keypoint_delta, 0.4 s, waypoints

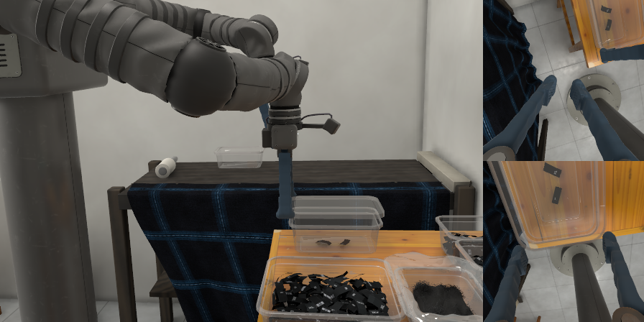R 81 284 947, 0 100 0, -13 0 -99, 118. L 84 188 1128, 18 97 -16, -55 -3 -84, 23. Camera 374, -1 20 98, 100 4 0

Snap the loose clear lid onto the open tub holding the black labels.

R510511511491506483492493492 L500500500
